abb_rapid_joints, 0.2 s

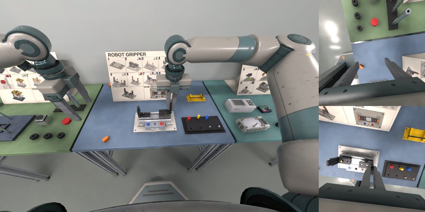R joints 100 29 -88 120 101 -92 92, 480 -78 128, 0 0 -100, 0 -100 0, 10. L joints 110 62 -94 126 105 -95 -26, 464 316 157, 0 0 -100, 100 0 0, 99. Torso joints 639. Base. Camera 134 -3 513, 67 -4 -74, -6 -100 0
T_ROB_R: MoveAbsJ [99.9,28.7,-87.8,120.4,100.9,-91.6,92.3], vmax, fine, tool0;
T_ROB_R: g_MoveTo 10.1;
T_ROB_L: MoveAbsJ [109.8,62.1,-94.2,126.2,105.1,-95.3,-25.8], vmax, fine, tool0;
T_ROB_L: g_MoveTo 98.9;
Set_torso [638.7];
Set_base [0.0,0.0,0.0];

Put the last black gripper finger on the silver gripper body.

T_ROB_R: MoveAbsJ [99.6,28.7,-88.0,120.7,100.5,-91.4,92.5], vmax, fine, tool0;
T_ROB_R: g_MoveTo 0.1;
